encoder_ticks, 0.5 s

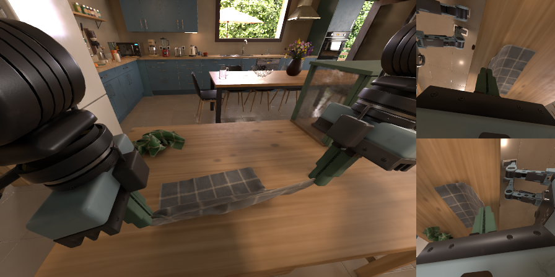R joints 135 64 -66 125 122 -100 -24, 373 -240 1010, -2 26 -97, -100 -7 0, 2. L joints 144 35 -78 126 115 -87 8, 356 74 989, 1 -20 -98, 100 7 0, 2. Torso joints 296. Base. Head -8 35. Camera 235 -12 1214, 81 -11 -57, -14 -99 0
3583,2775,1299,3474,3434,907,1774,2,3685,2445,1158,3481,3362,1059,2144,2,296,0,0,2048,1956,2446

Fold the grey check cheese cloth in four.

3566,2775,1292,3467,3424,912,1761,6,3671,2448,1148,3480,3351,1063,2143,0,296,0,0,2048,1957,2447
